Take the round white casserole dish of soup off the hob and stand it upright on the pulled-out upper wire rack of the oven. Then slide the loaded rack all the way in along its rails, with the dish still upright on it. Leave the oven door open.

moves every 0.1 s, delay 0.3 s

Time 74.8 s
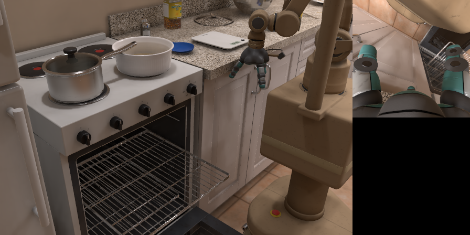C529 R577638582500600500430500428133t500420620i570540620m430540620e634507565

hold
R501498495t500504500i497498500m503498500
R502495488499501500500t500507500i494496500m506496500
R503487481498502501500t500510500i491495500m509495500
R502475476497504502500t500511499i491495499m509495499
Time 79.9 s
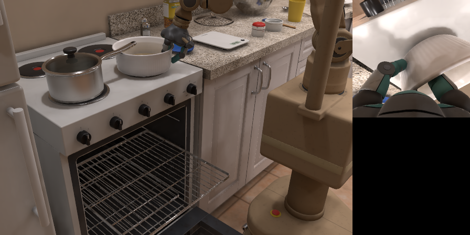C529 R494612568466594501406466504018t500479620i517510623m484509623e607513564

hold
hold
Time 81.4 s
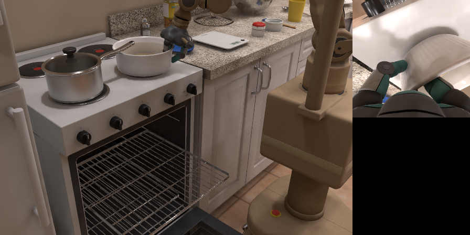C529 R494612568468595501405468504003t500481618i508505619m494503617e606513564

R515493514500499508500
R520492519500500508500
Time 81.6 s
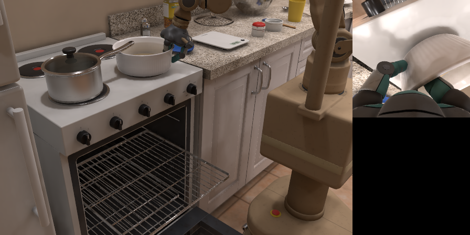C529 R494612568468595501405468503003t500481618i508505619m494503618e606513564

R523491523500501508500
R525489523500501507500
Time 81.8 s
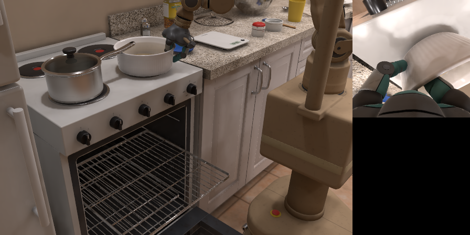C529 R496612570465594501406465503003t500481619i508505619m494504618e608513564

R528482519500500507500
R529479510500500508500
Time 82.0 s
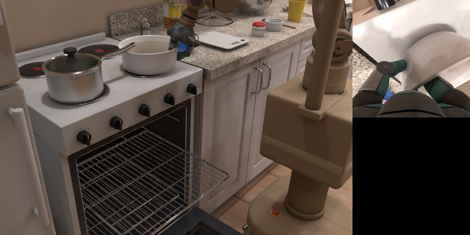C529 R500612574463593501407463502004t500480619i508505619m494504618e612511565

R527479498
R522480489
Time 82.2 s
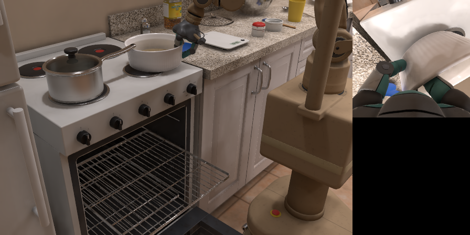C529 R505610579462592501408462503004t500479619i508505619m494504618e616510566

R516483488
R511488492500500505500
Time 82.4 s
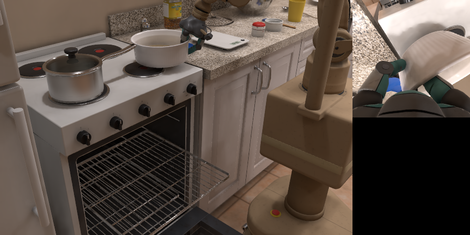C529 R511606581460591501409460503005t500478620i508505619m494504618e623508566

R506492497
hold
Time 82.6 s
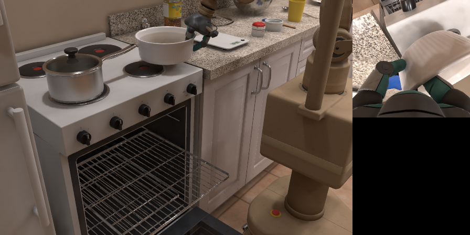C529 R515603578459591501409459503004t500478620i508505619m494504618e630507565

hold
R503495499500498505500
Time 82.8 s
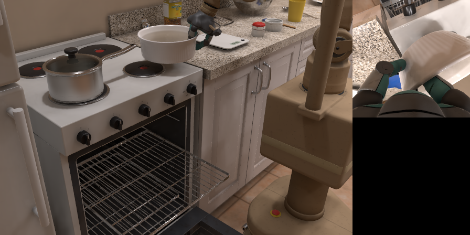C529 R516602576459591502409459503005t500478620i508505619m494504618e633507564

R505495497500496505500
R508494494500492505500
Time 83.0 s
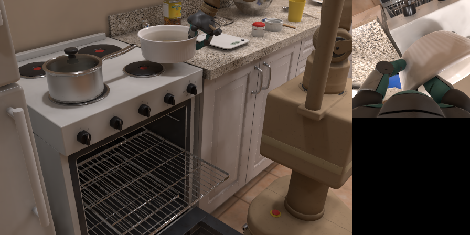C529 R516602576459591501409459503005t500478620i508505619m494504618e634507564

R510493492500489505500
R512493489499485505500
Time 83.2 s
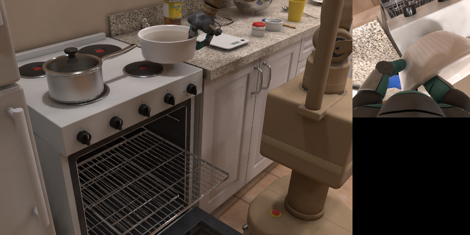C529 R517602576459591501409459501005t500478620i508505619m494504618e634507564

R513493487499482506500
R513493485500480506500
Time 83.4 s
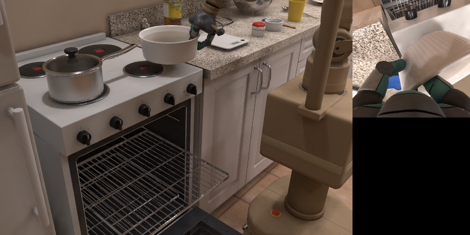C529 R518602575459591498409459496005t500478620i508505619m494504618e635507564

R512493485500479505500
R510493484499479505500
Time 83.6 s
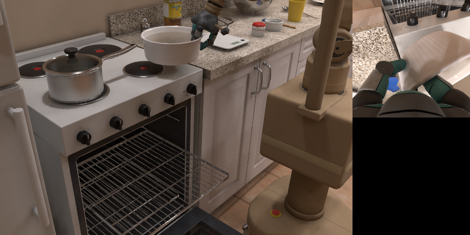C529 R520601572459591493410459486005t500478620i508505619m494504618e637507563

R508493483498480505500
R507493482498480505500
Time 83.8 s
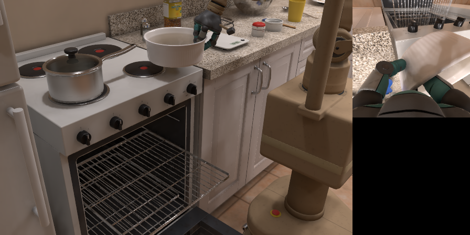C529 R522601569460591488414458472005t500478620i508505619m494504618e640507563

R505494482497480504500
R503495481497479504500
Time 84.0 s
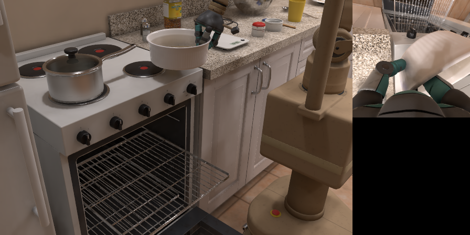C529 R524600566462591482419458460005t500478620i508505619m494504618e641507563

R502496480497479504500
R501497479497480504500
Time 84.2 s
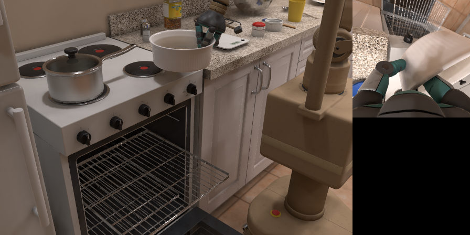C529 R525600562465591477425458448005t500478620i508505619m494504618e641507563

R500498479496480503500
R498499479496480503500
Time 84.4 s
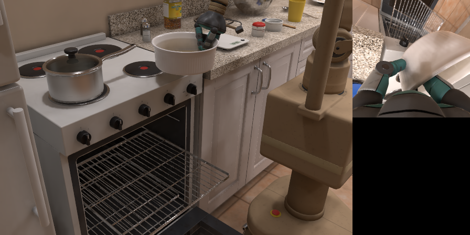C529 R525600558469591471434457438005t500478620i508505619m494504618e639507563

R496501478496479503500
R495503476496479503500
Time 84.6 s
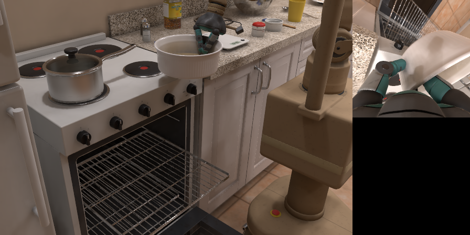C529 R525600553473590467444457429005t500478620i508505619m494504618e637507563

R494505474496480502500
R493508471496480502500
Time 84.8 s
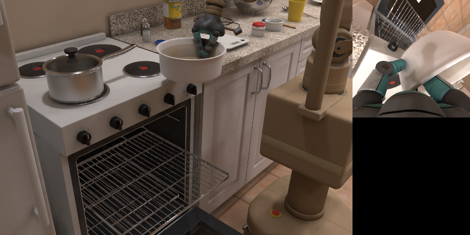C529 R524601549478590463455457422005t500478620i508505619m494503618e633507563

R492512469496480501500
R491519465496481501500
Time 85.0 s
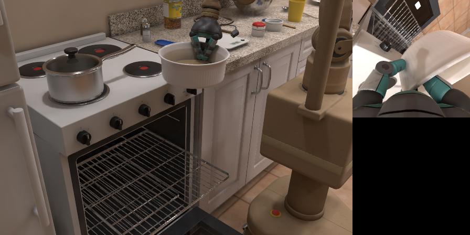C529 R523603543484590461467457416005t500478620i508505619m494504618e629507563

R490526462496483501500
R492534462495489501500
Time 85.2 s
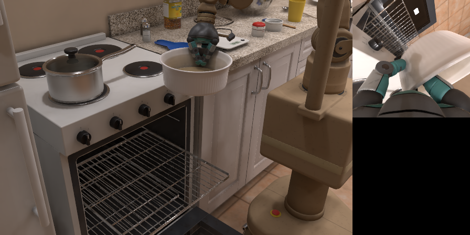C529 R521606537489591459480458412005t500478620i508505619m494504618e623508563

R493539466
R495543471495504500500
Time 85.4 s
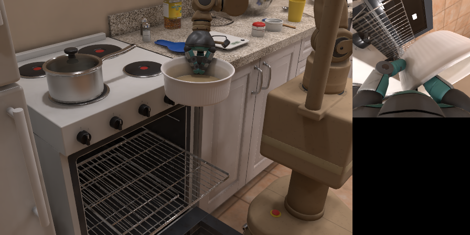C529 R519611529495591458492458410005t500478620i508505619m494503618e615510561

R496545475496510500500
R497546479496516501500
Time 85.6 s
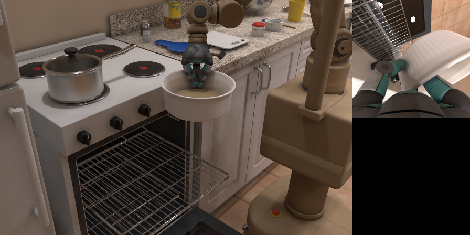C529 R517620521498591458498458409005t500478620i508505619m494504618e607513558

R497544482495519501500
R497540485495521501500
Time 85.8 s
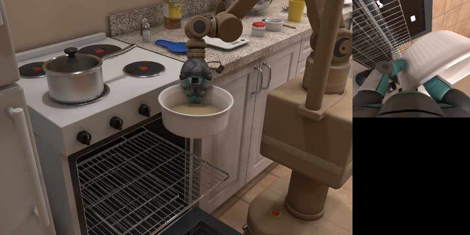C529 R516630515497591458495458410005t500478620i508505619m494504618e599517555

R496536488495521501500
R495531490495521501500
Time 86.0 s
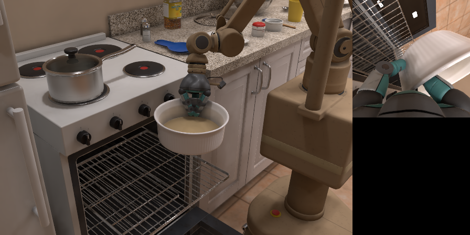C529 R515641510491591459484458411005t500478620i508505619m494504618e592521551

R494529491495520501500
R493527492496520502500
